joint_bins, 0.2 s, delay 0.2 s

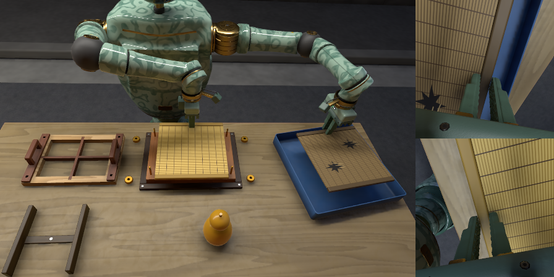R joints 120 -8 -104 98 134 -84 35, 332 111 78, 0 1 -100, 100 -1 0, 15. L joints 94 88 -78 85 132 -123 -41, 390 595 102, 0 -1 -100, -99 -16 0, 15. Torso joints 320. Base. Camera 1026 94 800, -65 7 -76, 5 100 5

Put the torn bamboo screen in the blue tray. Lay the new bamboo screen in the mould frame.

127 127 126 129 124 131 131 0 126 129 126 129 125 135 124 0 127 128 128 128
